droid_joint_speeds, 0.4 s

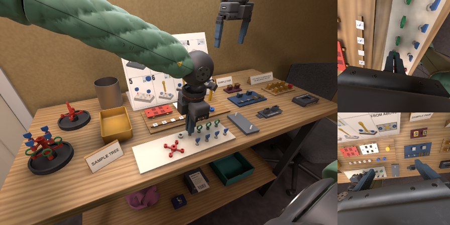R joints -3 113 22 110 -62 99 -153, 574 -547 266, 0 0 -100, 0 -100 0, 110. L joints 124 -6 -105 110 -61 64 9, 449 -302 39, 0 0 -100, -100 8 0, 5. Torso joints 476. Camera 136 -50 392, 71 -39 -58, -48 -88 0

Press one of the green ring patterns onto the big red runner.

[0.00, 0.00, 0.00, 0.00, 0.00, 0.00, 0.00, 0.00, 0.12, 0.09, 0.14, -0.05, 0.17, 0.17, -0.10, 1.00, -0.001]
